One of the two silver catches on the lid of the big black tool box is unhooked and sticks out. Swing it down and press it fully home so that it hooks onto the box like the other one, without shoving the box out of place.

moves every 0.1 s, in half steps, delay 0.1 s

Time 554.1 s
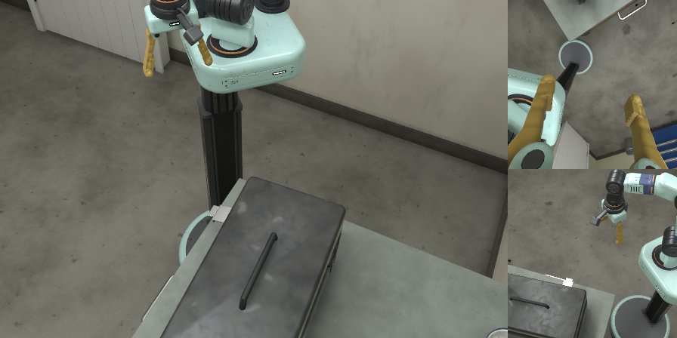C550 R465669450500600500405500468100e486610497

hold
R509510483499506496500
R526524458500516487500
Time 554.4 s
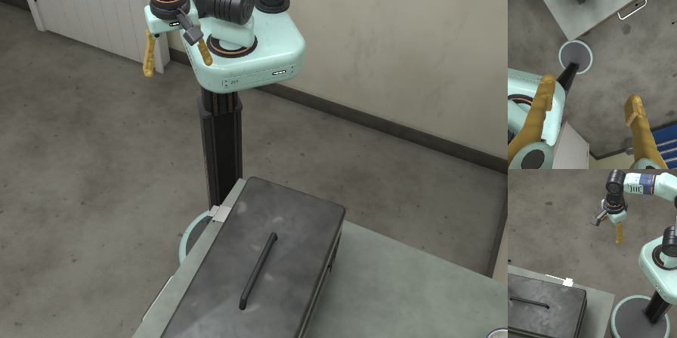C550 R466670449501600500405501470100e486611496

R537536437500522480500
R543544425499526476500
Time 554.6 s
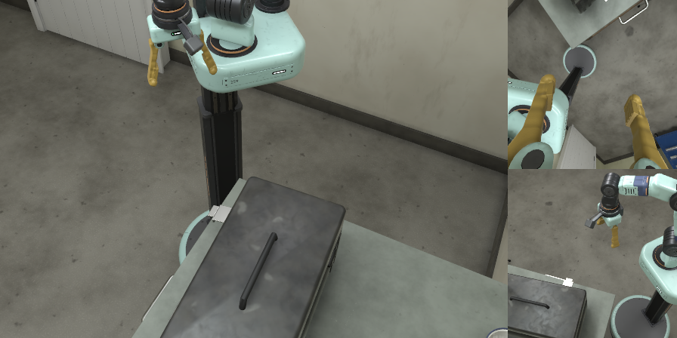C550 R469672445506600500403506475100e485611493

R545548420499530476500
R545550423496530475500
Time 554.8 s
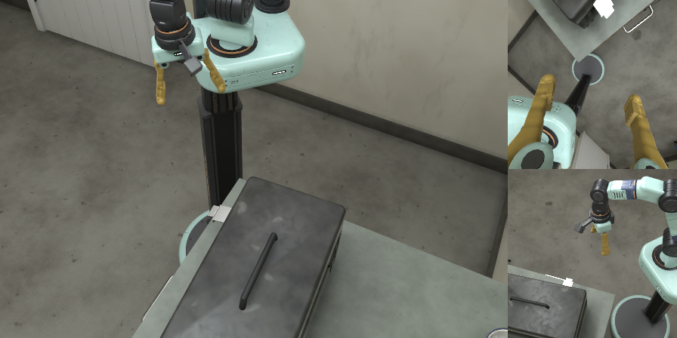C550 R473677437515599500402514485100e483613486

R544554426496530475500
R544556426496530475500
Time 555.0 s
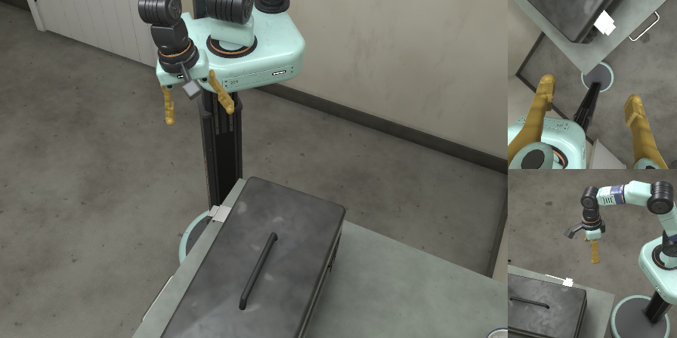C550 R479685427525597496403525498100e480617476

R541558426498530474500
R540562427498530474500
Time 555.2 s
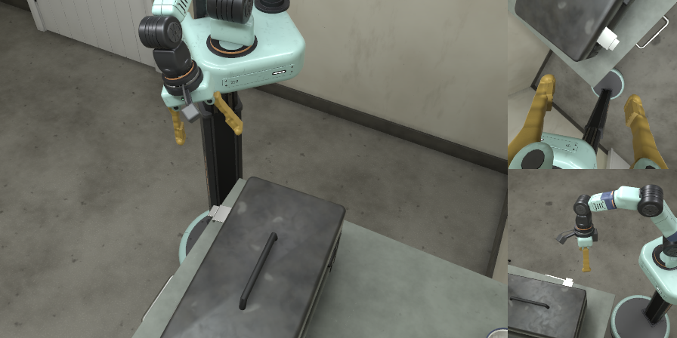C550 R483689421531595494405531506100e479619473

R540566430496530475500
R538568434496532475500
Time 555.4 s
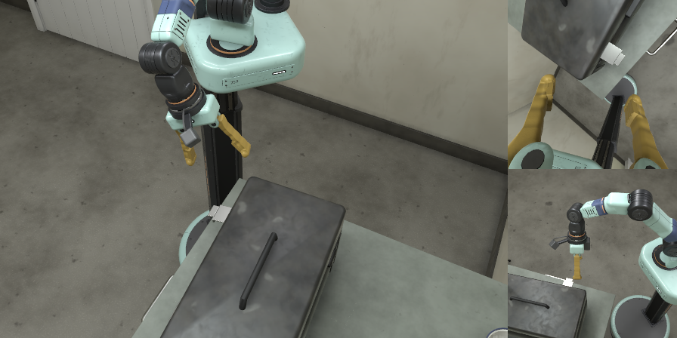C550 R487696413539592490410540515100e478624467

R532564440496530478500
R527556449497524480500
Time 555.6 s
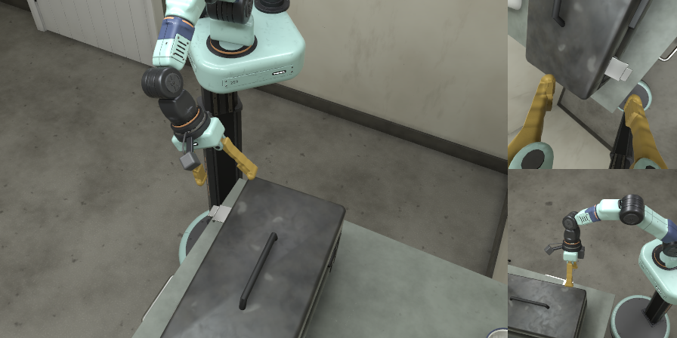C550 R492705405546587484417549527100e477632459

R517538467498516487500
R506518485498508494500
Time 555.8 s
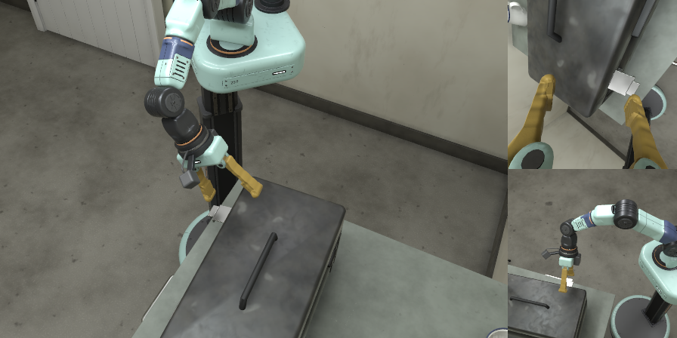C550 R494710401550584481422553532100e476636456

hold
R498498501497502500500
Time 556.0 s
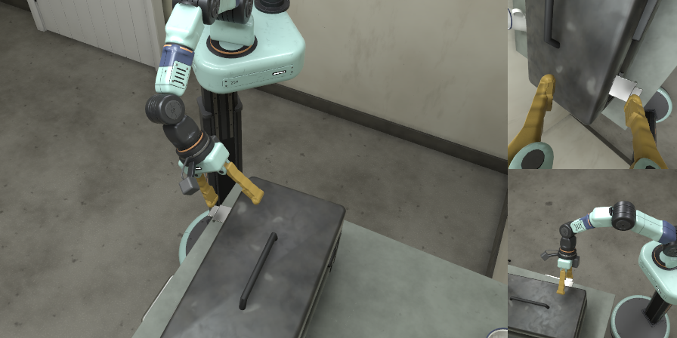C550 R494710401550584480422554532100e476636456

hold
R500500500
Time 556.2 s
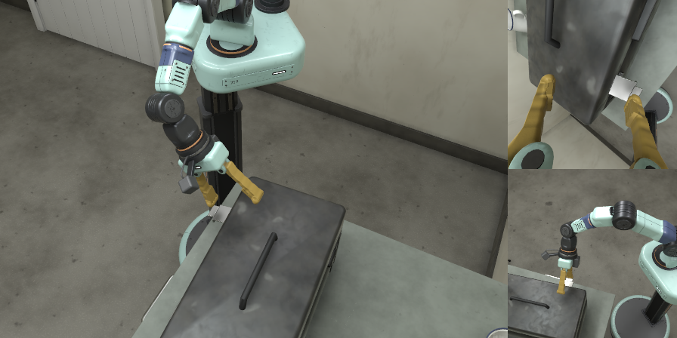C550 R494710401550584479423555532100e476636456

R502504499
R502516496
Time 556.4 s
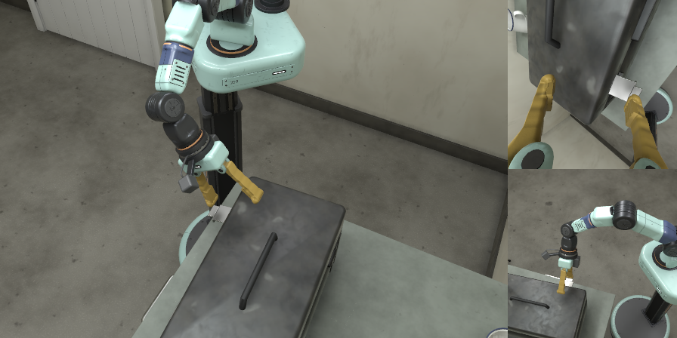C550 R494710401550584479423555532100e476636456

R502524493
R502522496500498500500
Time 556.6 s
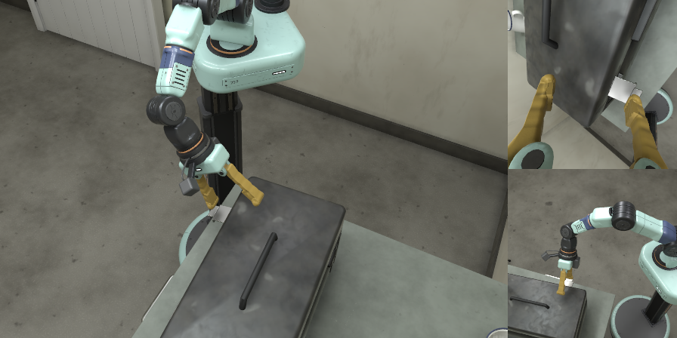C550 R494712401550584479423555532100e476637456

R500514497
R500508500
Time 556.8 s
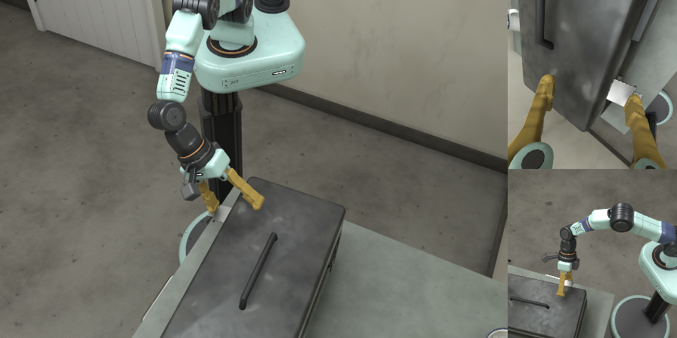C550 R494714400551584480422555531100e476638455

R500506500
R500504500
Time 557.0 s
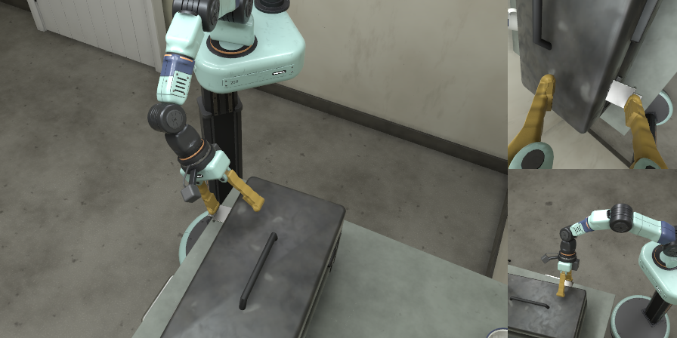C550 R494715400551584480422555531100e476639454

R500504500
R498504501
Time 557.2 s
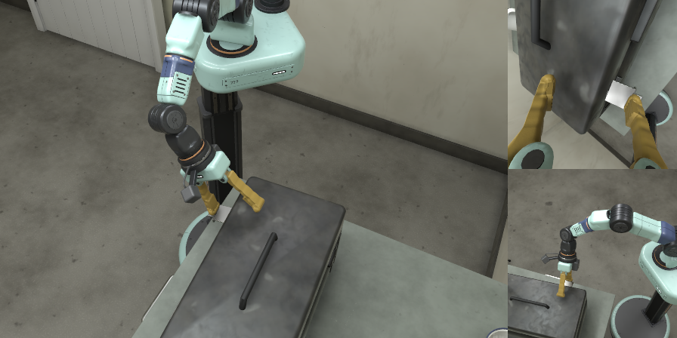C550 R494716400551584479422555531100e476639454

R498506501
R500508500
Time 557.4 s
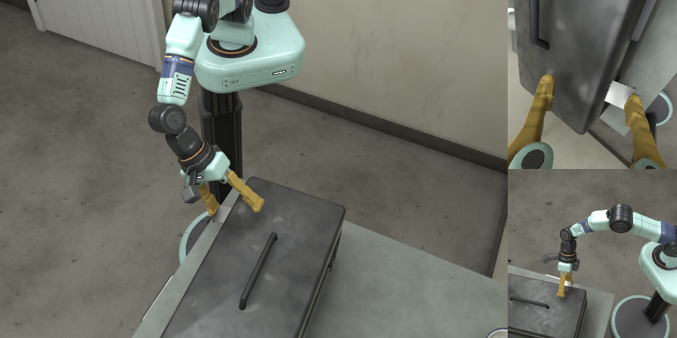C550 R494716400550584479422555531100e476640454

R500512500
R502516499
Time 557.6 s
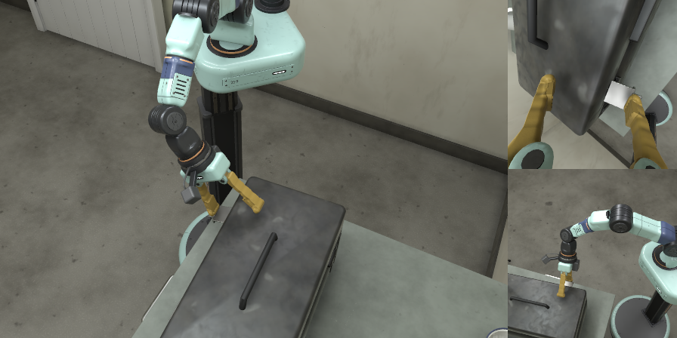C550 R494716400550584479422554531100e476640454

R502518499
R503516498
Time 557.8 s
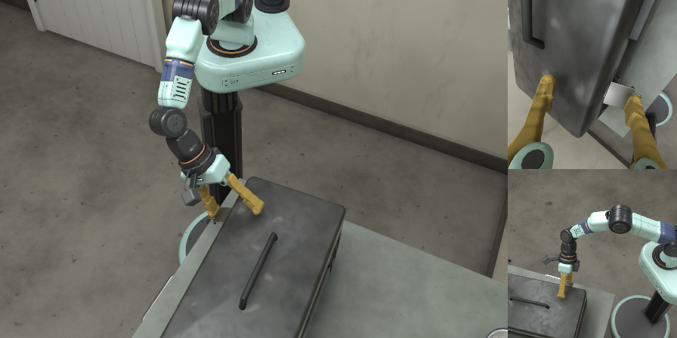C550 R494719400550584480422554531100e476641453

R506512498
R504510499
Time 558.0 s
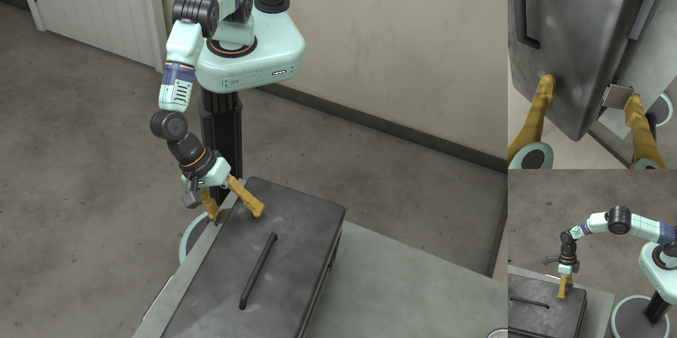C550 R495720400550584480422554531100e476642453

R502506499
R500504500
